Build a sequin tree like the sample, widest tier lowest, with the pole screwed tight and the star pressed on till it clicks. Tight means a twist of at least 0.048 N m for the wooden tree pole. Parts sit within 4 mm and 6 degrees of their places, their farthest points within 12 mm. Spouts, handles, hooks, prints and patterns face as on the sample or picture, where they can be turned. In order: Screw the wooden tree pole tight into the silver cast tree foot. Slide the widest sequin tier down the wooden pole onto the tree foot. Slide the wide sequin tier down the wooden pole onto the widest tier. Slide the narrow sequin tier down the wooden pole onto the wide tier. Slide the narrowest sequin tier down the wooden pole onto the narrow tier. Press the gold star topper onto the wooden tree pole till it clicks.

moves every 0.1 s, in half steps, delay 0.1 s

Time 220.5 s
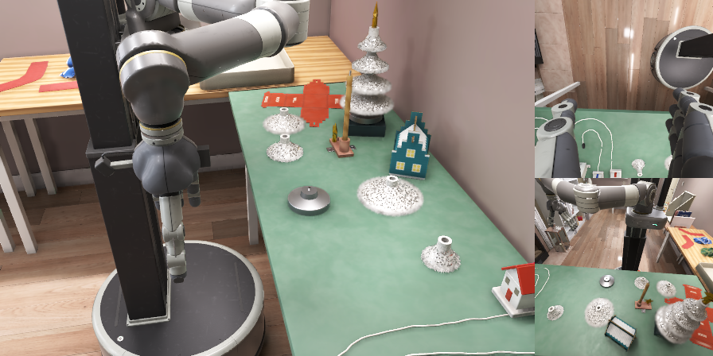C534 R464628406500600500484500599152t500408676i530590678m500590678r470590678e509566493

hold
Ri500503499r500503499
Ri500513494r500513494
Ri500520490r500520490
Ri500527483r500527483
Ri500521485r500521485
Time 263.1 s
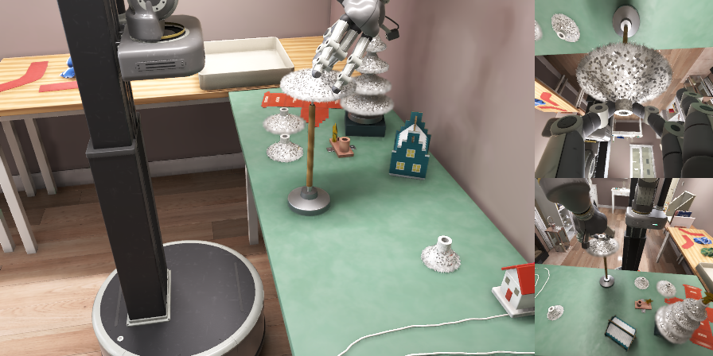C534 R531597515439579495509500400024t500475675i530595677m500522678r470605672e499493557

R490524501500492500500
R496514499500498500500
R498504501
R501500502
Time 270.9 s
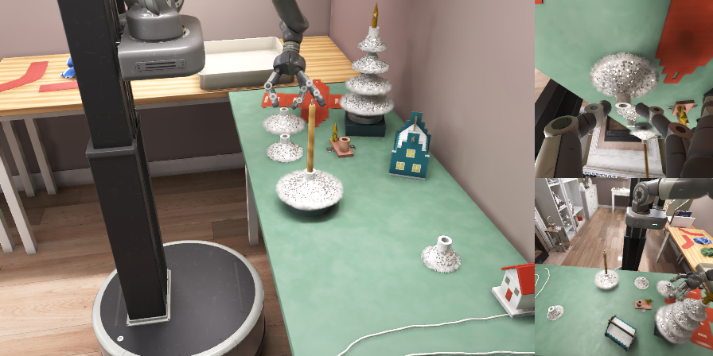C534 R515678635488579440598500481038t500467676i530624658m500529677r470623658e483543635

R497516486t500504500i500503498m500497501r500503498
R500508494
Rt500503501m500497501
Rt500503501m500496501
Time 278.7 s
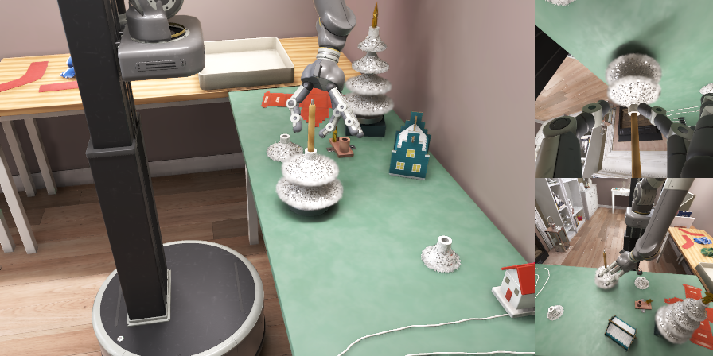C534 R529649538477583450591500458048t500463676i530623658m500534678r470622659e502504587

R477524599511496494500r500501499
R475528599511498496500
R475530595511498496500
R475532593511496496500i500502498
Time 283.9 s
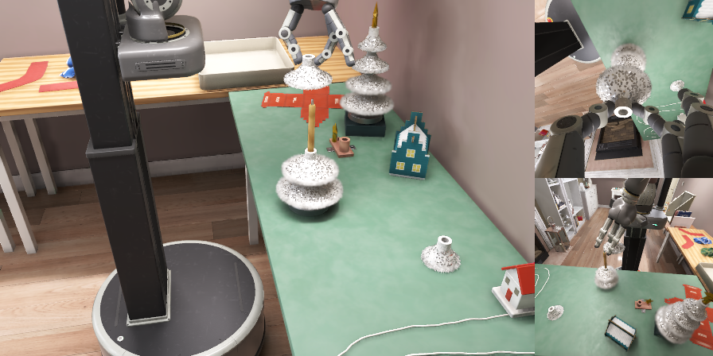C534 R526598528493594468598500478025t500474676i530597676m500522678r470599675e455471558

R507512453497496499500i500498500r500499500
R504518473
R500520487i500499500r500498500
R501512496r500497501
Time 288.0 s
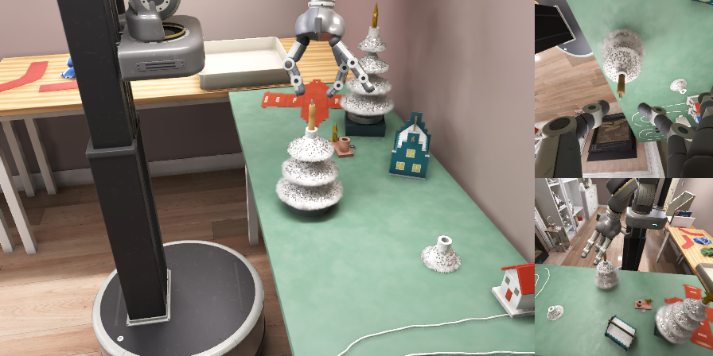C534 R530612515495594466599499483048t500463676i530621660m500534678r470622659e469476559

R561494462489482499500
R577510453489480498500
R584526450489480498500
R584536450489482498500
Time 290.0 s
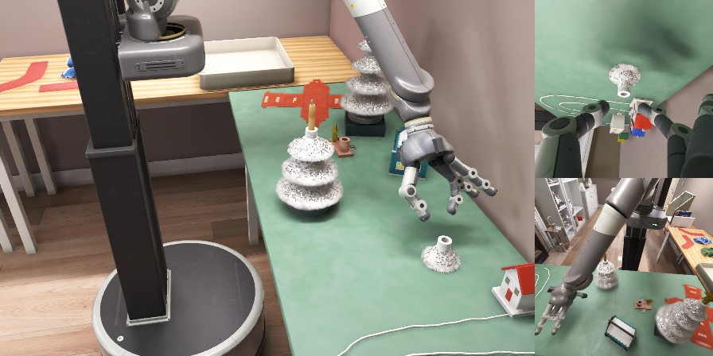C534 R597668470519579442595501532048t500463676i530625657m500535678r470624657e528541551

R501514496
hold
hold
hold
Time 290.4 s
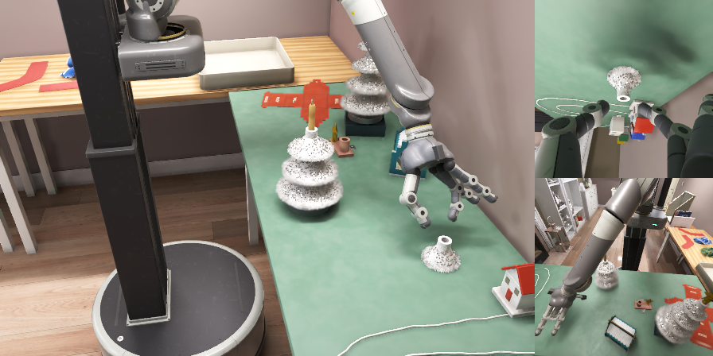C534 R597671469520579442595500533048t500463676i530625657m500535678r470624657e529545550

R502508495t500504500m500496500
R504518488t500503500m500495499r500499501
R506528479m500497500r500500499
R508532474t500502499m500496499r500499500
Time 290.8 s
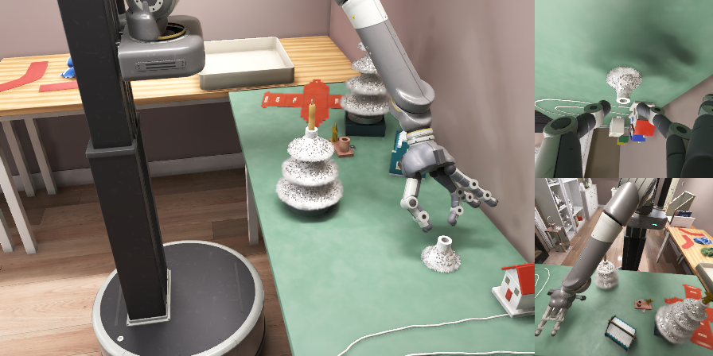C534 R598674467520579442595500533042t500466676i530625657m500531678r470624658e529547549

R506532475t500505499i500497502m500492498r500496503
R506528479t500504500i500500499m500497500r500502499
R505522484t500503501m500497501
R505516490t500503501m500498501
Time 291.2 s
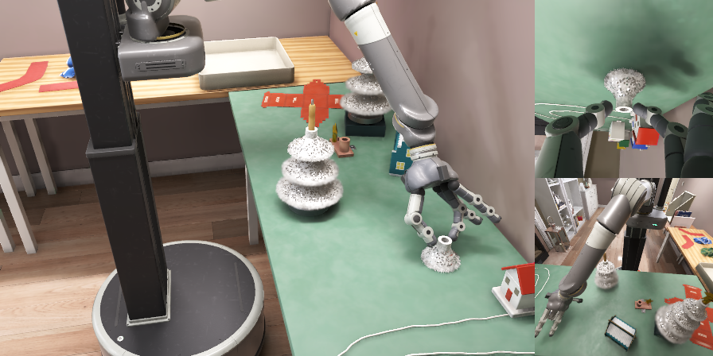C534 R599680462520579442595500533033t500469675i530620661m500526677r470624658e530555544

R502508495t500504500m500496500
Rt500505500m500496500
Rt500505500m500496500
Rt500501500m500499500
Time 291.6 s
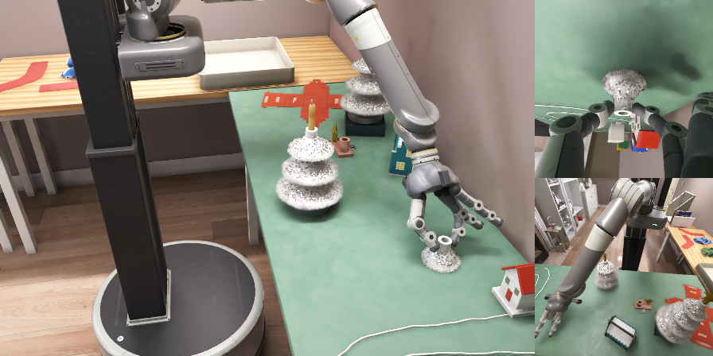C534 R600682461520579442595500533027t500473676i530619662m500523678r470625657e530557542

Rt500502499i500504496m500495498r500498501
Rt500505498i500501499m500490497r500495504
R500498500t500507497i500496503m500488496r500493506
R500484500i500494504m500490497r500492506
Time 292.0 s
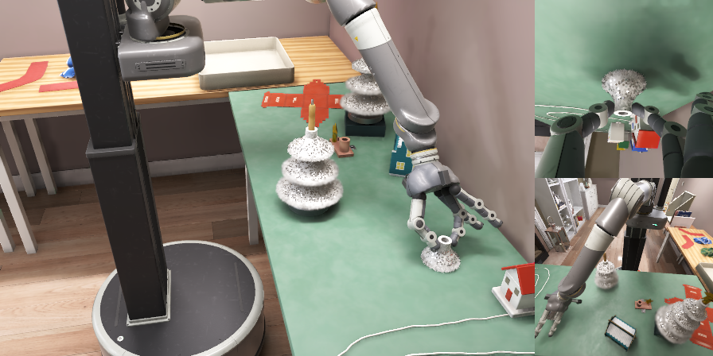C534 R600682461520579442594500533025t500474676i530617663m500522678r470622659e530557542

R498466501t500508498i500495504m500489497r500492506
R495446504i500498502r500492506
R490432508500504500500m500489496r500492505
R484418514500508500500i500499500r500492505
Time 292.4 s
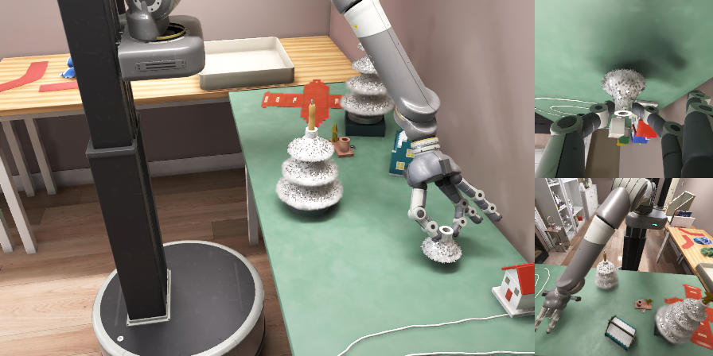C534 R599673461520579442595500532024t500474676i530609670m500522678r470612667e529551543

R475410521500510500500i500498501r500492505
R469406526501514502500i500496502r500492505
R462408530501520502500i500494503r500492504
R455414534501522502500
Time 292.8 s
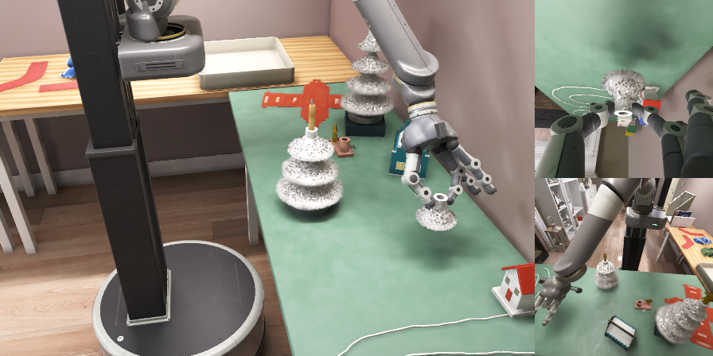C534 R593653466515579441597499524024t500474676i530606671m500522678r470602673e525533549

R450418540499520503500i500494503r500496502
R449422543498520501500i500494503r500496502
R445424544498522501500
R442428545501522502500i500496502e457436529
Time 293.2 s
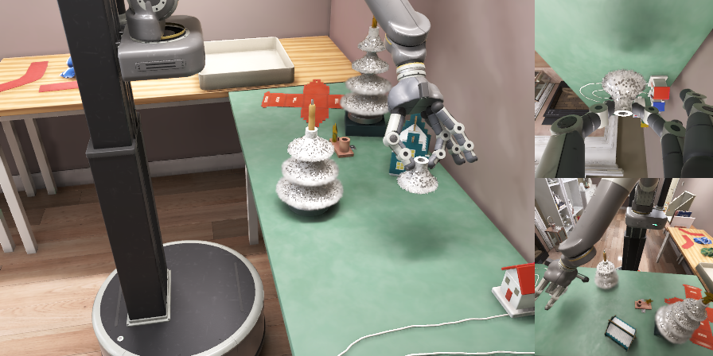C534 R582635475507579439600499509024t500474676i530598675m500522678r470596676e518517558

R440432546501520502500e454438526
R438436549501520502500
R437438551499522503500
R436440554499522503500
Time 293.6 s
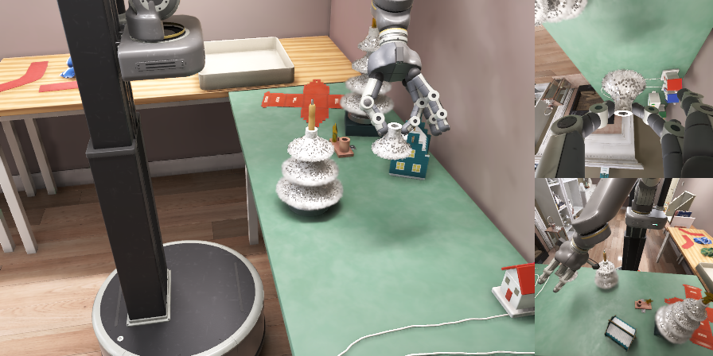C534 R568620486497579439600499494024t500474676i530596676m500522678r470594677e507502565

R434444554501522502500
R431446553501524502500
R430450556499524503500
R429454558499524503500
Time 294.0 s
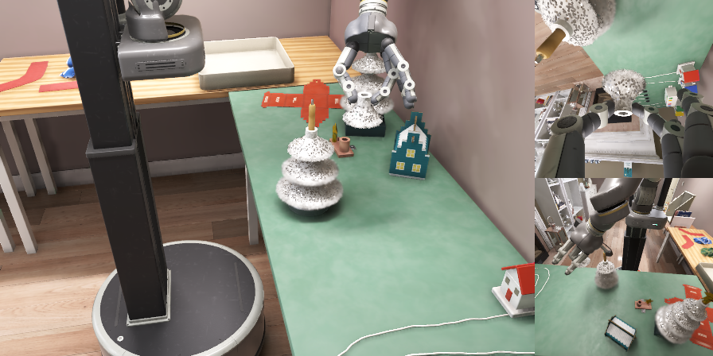C534 R553608498488579440598499478024t500474676i530596676m500522678r470594677e494491571

R428460556499526503500
R431470553501528502500
R438478549501528502500
R449492543499524504500
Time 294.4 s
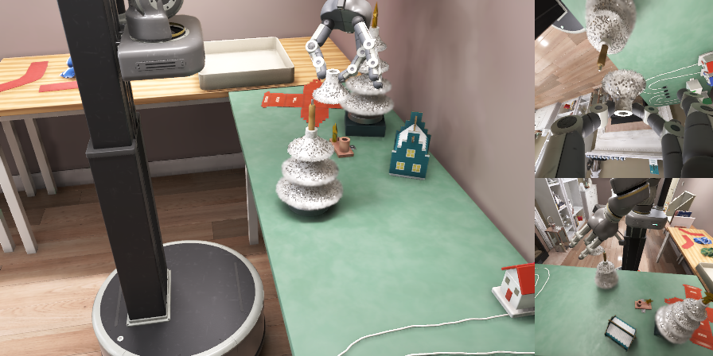C534 R537600510477579444592499460024t500474676i530596676m500522678r470594677e482484574

R461504534499518504500
R475514521501512502500
R487518511500508500500
R494512502
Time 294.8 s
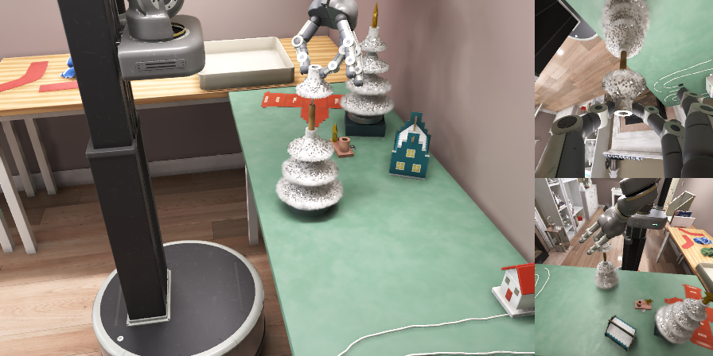C534 R529601516469579447586500449024t500474676i530596676m500522678r470594677e478482576

hold
hold
hold
R500510500
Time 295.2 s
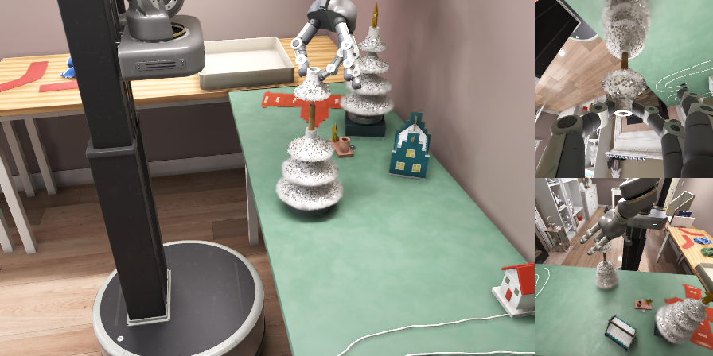C534 R529602516469579447586500448024t500474676i530596676m500522678r470594677e479483576

R501520502
R501526502
R500530500
R499532498
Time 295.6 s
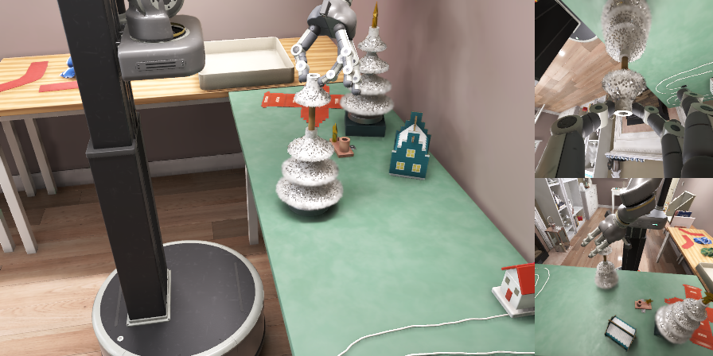C534 R529607517468579447586500448024t500474676i530596676m500522678r470594677e482484577

R500532500
R500540500
R500546500
R500550500
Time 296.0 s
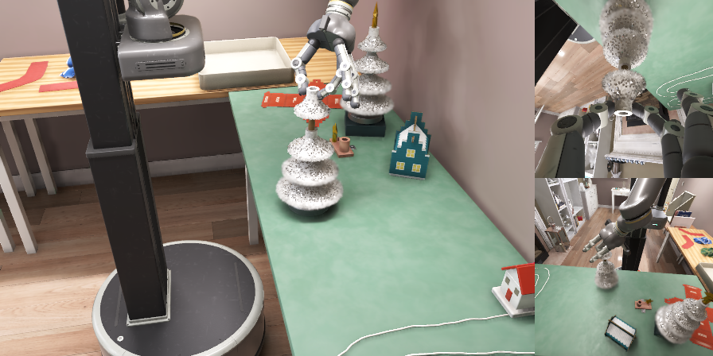C534 R529615517468579447586500448024t500474676i530596676m500522678r470594677e487488579

R500546500
R500536500
R500524500
hold
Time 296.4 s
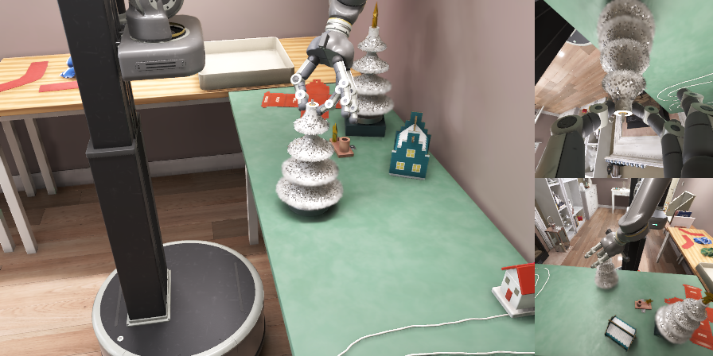C534 R529625517468579447586500448024t500474676i530596676m500522678r470594677e494494581

R500502500
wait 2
R500500500t500506498i500499500m500492497
R500498500t500502499m500497499
Rt500499500i500501500m500501500
R501496502t500498500i500501500m500502500
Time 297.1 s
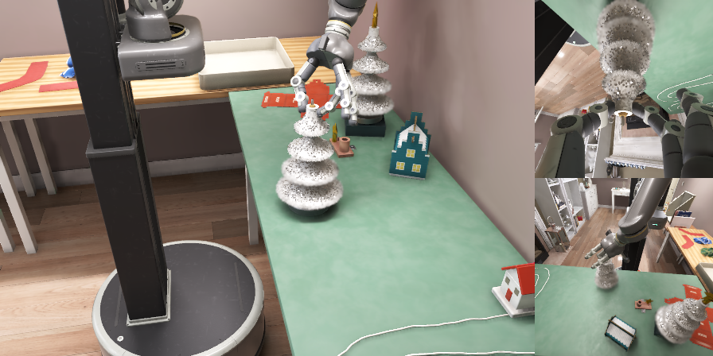C534 R529625517469579447586500449025t500474676i530595676m500522678r470594677e494494581

R505486509t500497500m500503500
R510476518t500496500m500504500
R515468525501502497500t500494500i500514492m500506500r500515492
R517466530501506496500i500517490m500506500r500522487
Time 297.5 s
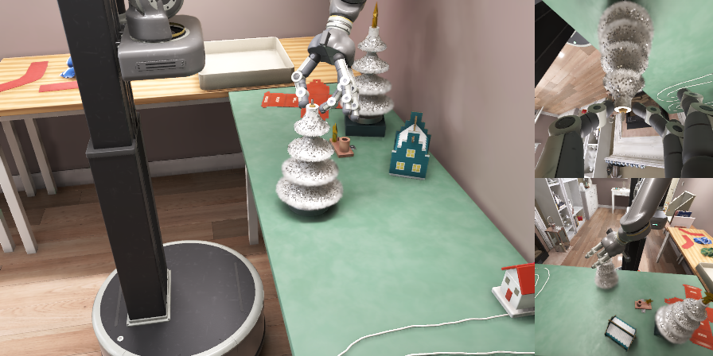C534 R530622519469579447586499449031t500471676i530596676m500526678r470594677e492493581

R518474534500518487500t500497500i500516490r500523486
R519486538502530480500i500516489r500515489
R521496542504540473500i500512491r500509493
R520504546505550466500t500504500i500509492m500496500r500506495
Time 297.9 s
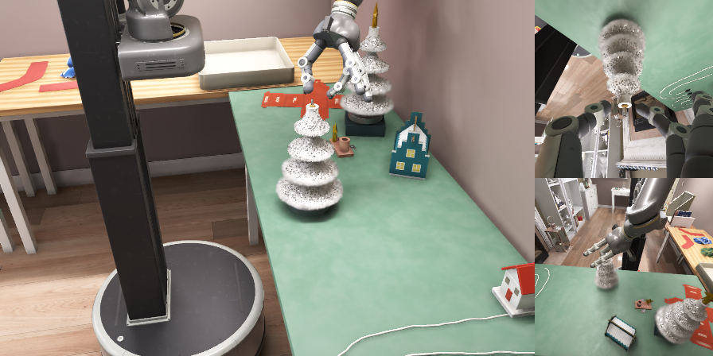C534 R534617526470582452578492438041t500467676i530616664m500531678r470619662e488490582

R521510550505558466500t500505500i500504496
R523516554506562468500t500505500m500496500
R526522557509564470500t500502500
R524526557509564471500t500504499i500497503m500493499r500498502
